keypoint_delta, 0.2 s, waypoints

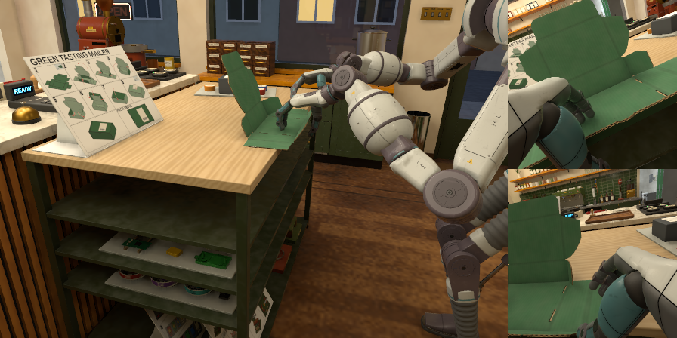R 212 323 1508, -35 73 -58, -91 -11 40, 62, tips 22 17 153, 30 99 155, 6 99 154. L 155 365 1242, -15 95 28, 92 23 -30, 78, tips 22 -9 153, 30 -107 154, 6 -108 154. Base. Camera 1240, 0 39 92, 100 -1 0

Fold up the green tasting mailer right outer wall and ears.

R521504490478500500481496524t500500500i500500501m500500500 L498507501503498500510506498t500500500i500500500m500506501 B500500500
